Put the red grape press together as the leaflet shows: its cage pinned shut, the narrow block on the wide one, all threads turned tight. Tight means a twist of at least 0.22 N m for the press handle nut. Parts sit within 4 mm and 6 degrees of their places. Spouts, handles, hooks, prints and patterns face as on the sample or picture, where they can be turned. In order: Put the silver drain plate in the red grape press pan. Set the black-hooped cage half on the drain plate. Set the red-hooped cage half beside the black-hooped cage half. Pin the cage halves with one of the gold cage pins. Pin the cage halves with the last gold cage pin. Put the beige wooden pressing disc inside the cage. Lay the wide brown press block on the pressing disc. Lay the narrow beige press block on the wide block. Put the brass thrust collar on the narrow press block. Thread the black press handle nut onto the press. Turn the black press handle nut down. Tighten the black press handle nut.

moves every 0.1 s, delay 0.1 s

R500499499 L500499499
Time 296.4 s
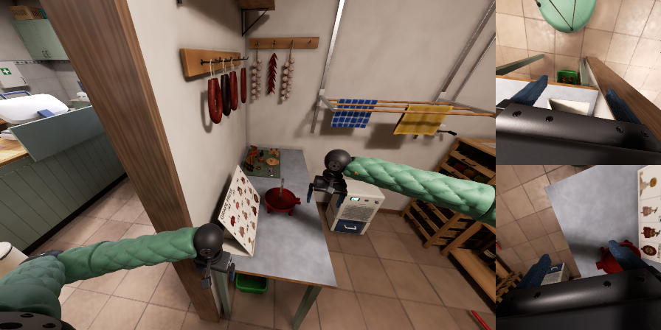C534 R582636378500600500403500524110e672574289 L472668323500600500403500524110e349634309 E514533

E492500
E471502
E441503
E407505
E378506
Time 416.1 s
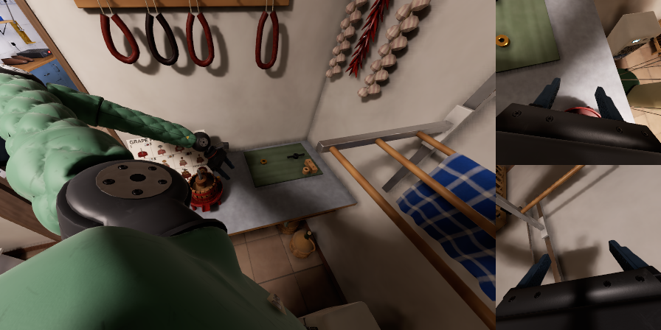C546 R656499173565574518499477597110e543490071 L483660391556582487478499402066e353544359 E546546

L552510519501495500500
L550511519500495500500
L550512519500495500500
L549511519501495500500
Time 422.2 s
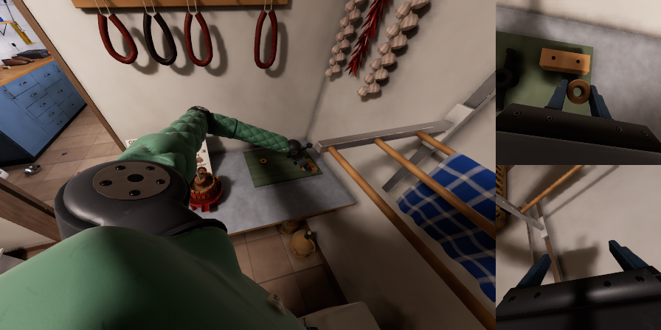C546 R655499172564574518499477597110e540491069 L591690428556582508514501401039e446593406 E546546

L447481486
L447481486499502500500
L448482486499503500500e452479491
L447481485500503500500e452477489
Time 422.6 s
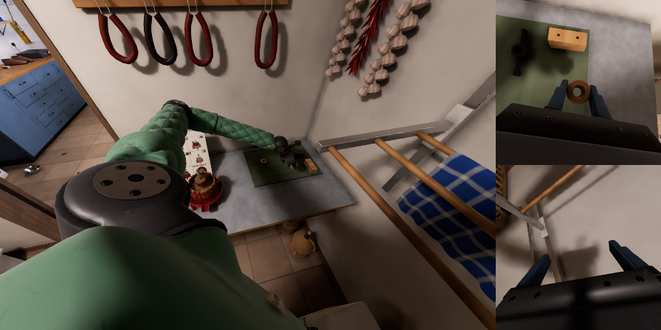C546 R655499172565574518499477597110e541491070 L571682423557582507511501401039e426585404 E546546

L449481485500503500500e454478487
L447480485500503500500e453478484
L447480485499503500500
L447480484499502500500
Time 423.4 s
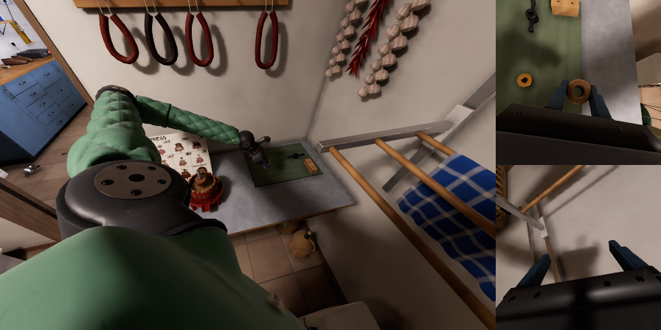C546 R656499173565574518499477597110e542491070 L527667412557582503504501400039e385566389 E546546

L449480485
L449480485499502500500
L448481485499503500500e462475463
L448481485500503500500e464475460
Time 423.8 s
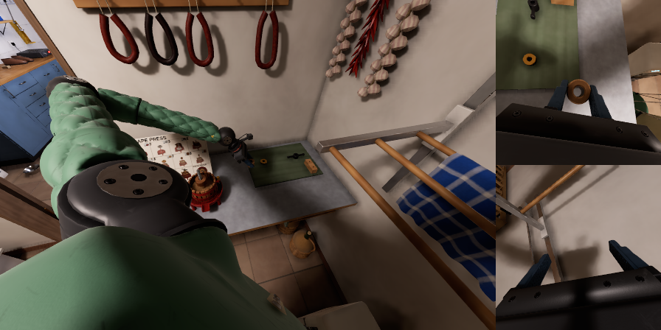C546 R656499173565574518499477597110e542491070 L502658406557582500500500400039e363552371 E546546

L448480485500503500500e465476457
L448480485e467475455
L449481485500502500500e469478453
L449480485500503500500
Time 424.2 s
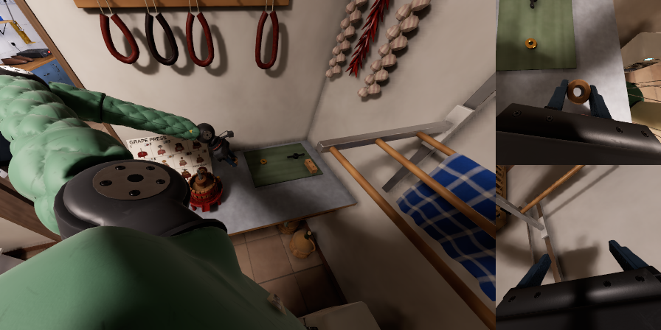C546 R656499173565574518499477597110e543491070 L483651401557582498497500400039e352543357 E546546

L448480485500503500500
L447482485500503501500
L447485485e477490445
L449489485499503500500
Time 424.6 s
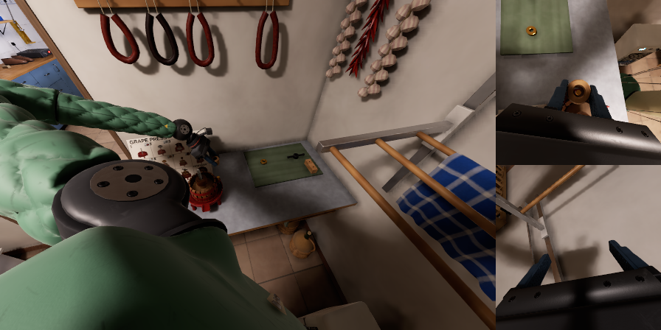C546 R656499173565574518499477597110e543491071 L461644395557582497493501400039e341534336 E546546

L449495485
L452499487500502500500
L465501490500502500500
L477501493
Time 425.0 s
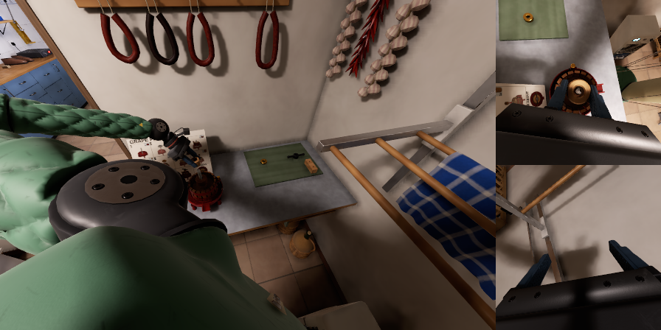C546 R656498173565574518499477597110e543490071 L440641390557582495490500401039e334532315 E546546

L490501497
hold
L502500500500500501500
L501499500
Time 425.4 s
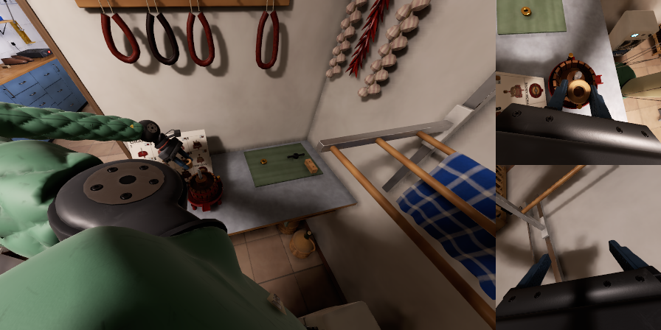C546 R656498173565574518499477597110e543490071 L433641388557582494488500401039e333532310 E546546

L502498500
L510498499e501504505
L519499498
L525500498
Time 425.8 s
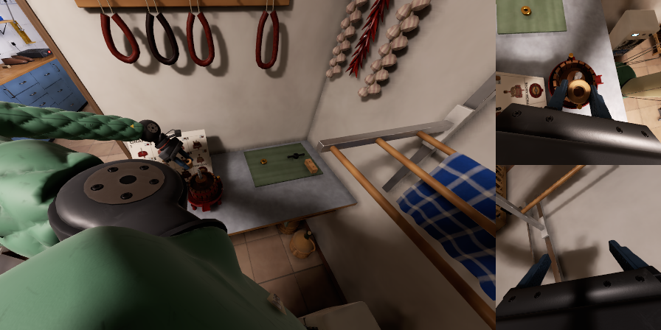C546 R656498173565574518499477597110e543490071 L435642388557582494488500401039e333532312 E546546

L525502498
L519505499
L510508499
L504509499
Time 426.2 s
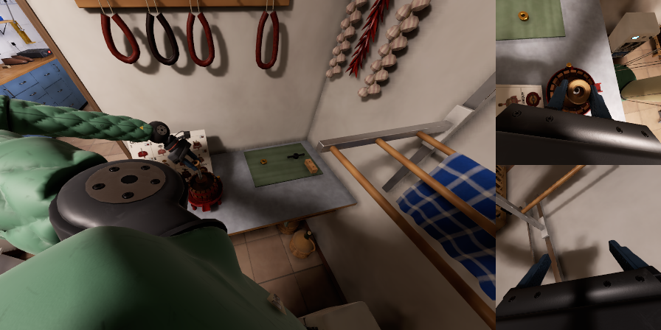C546 R656499173565574518499477597110e543490071 L443643387557582494489500401039e334532318 E546546

L501510499
L500512499
L501515499
L502523500
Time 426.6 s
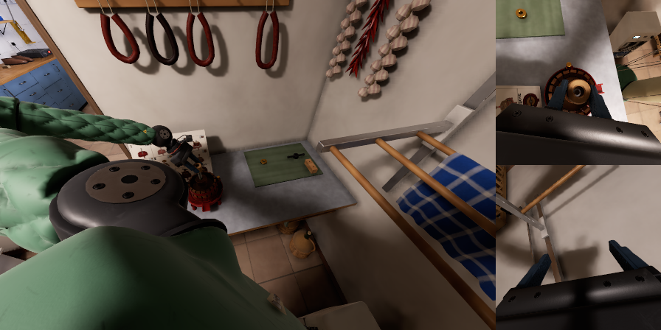C546 R656498173565574518499477597110e543490071 L444648387557582494489500401039e335533321 E546546

L501528501e504511516
L501525500e503511513
L501518500e503509510
L501511500
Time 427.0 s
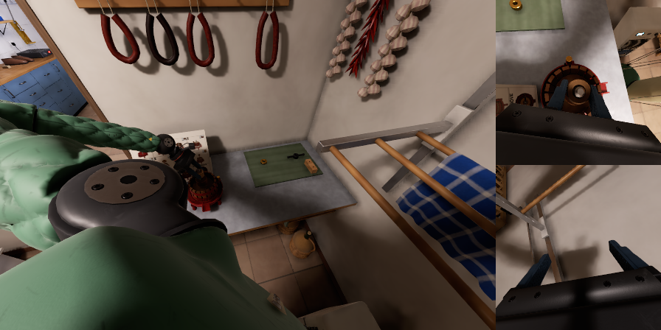C546 R656499173565574518499477597110e543490071 L444659387557582493488500401039e337537326 E546546

L501507499500500500517
L502503499
L501501500
hold
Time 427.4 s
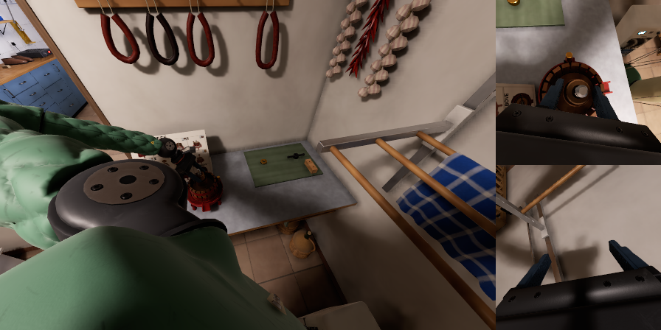C546 R656499173565574518499477597110e543491071 L444662387557582494488500401056e337539329 E546546

hold
hold
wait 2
L502499499
L503499499
